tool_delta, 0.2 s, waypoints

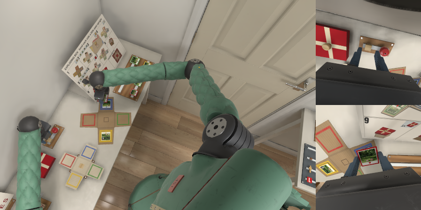R -177 1205 541, 0 100 0, 9 0 100, 55. L -444 1204 291, 0 100 -1, 36 1 93, 38. Base. Camera 2076, 11 92 39, 99 -12 0

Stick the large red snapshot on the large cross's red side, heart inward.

R528445500501501494497 L500500500 B500500500
